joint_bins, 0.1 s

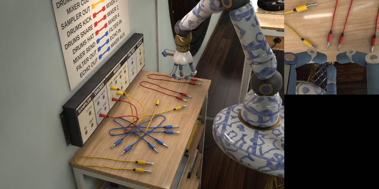R joints -4 20 -32 116 14 47 88, 421 -159 122, 0 0 -100, -56 -83 1, 20, tips 0 -18 132, 16 9 133, -16 9 133. Torso joints 582. Base. Camera 90 1079 896, 33 -76 -56, -93 -37 -5

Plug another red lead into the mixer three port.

131 132 131 127 130 125 121 36 128 128 128 128 128 128 128 128 128 128 128 128 128
